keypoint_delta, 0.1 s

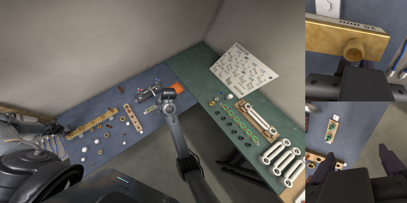R 82 712 237, 0 100 0, 93 0 -37, 94. L -689 930 86, 0 100 0, -84 0 -54, 21. Base. Head 22 69. Camera 943, 0 93 36, 100 0 0

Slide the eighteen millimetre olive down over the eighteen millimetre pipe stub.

R500500500 L500491500518500511482500489 B500500500 E501500
